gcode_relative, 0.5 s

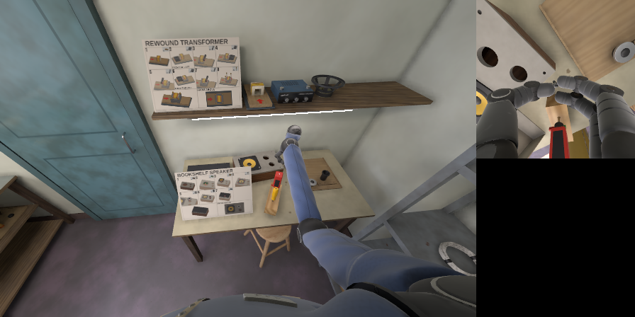R 857 -389 931, 0 0 -100, -64 -77 0, 1, tips 0 -13 158, 15 12 160, -15 10 160. Base. Head -5 45. Camera 138 -14 1752, 70 -6 -71, -10 -100 0

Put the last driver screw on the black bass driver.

G91 G1 X69.2 Y91.1 Z4.8 A0.0 B0.0 C0.0 S0.5
